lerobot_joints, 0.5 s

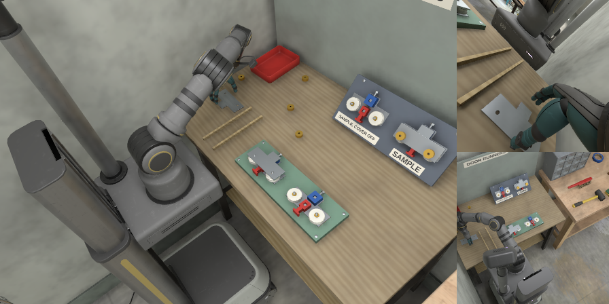R joints 2 60 47 71 -16 92 -135, 410 210 36, 0 0 -100, -100 6 0, 73, tips 12 -3 105, 18 82 105, 3 82 105. Torso joints 543. Base. Camera -17 -661 891, 25 59 -77, 80 -57 -17
{"j1.pos": 1.8, "j2.pos": 60.0, "j3.pos": 46.7, "j4.pos": 70.9, "j5.pos": -15.9, "j6.pos": 92.4, "j7.pos": -135.2, "grip.pos": 90, "thumb_x.pos": 12.3, "thumb_y.pos": -3.3, "thumb_z.pos": 104.5, "index_x.pos": 17.8, "index_y.pos": 82.1, "index_z.pos": 105.5, "middle_x.pos": 3.0, "middle_y.pos": 81.9, "middle_z.pos": 105.5, "t1.pos": 542.6, "forward.pos": 0.0, "left.pos": 0.0, "turn_left.pos": 0.0}

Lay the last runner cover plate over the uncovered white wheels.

{"j1.pos": 2.1, "j2.pos": 60.1, "j3.pos": 46.5, "j4.pos": 71.6, "j5.pos": -16.0, "j6.pos": 91.4, "j7.pos": -135.3, "grip.pos": 90, "thumb_x.pos": 12.7, "thumb_y.pos": -3.5, "thumb_z.pos": 104.5, "index_x.pos": 17.7, "index_y.pos": 82.6, "index_z.pos": 105.5, "middle_x.pos": 3.1, "middle_y.pos": 82.1, "middle_z.pos": 105.5, "t1.pos": 542.6, "forward.pos": 0.1, "left.pos": 0.0, "turn_left.pos": 0.0}
